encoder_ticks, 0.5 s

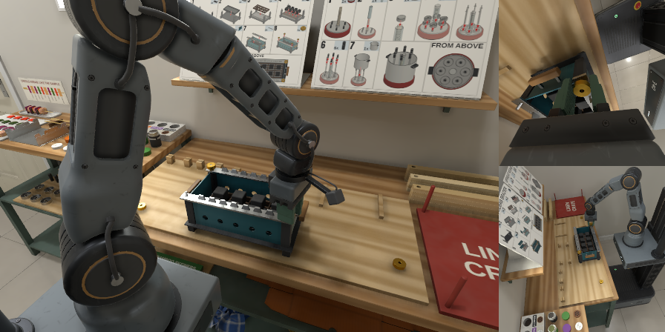R joints 35 11 126 0 43 67, 348 -202 150, 0 0 -100, -98 21 0, 27. Torso joints 534. Base. Camera -120 -298 560, 79 32 -52, 36 -93 -3
2445,2173,3479,2046,2542,2814,27,534,0,0,2048

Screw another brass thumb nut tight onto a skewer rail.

2445,2172,3482,2048,2538,3547,16,533,0,0,2048
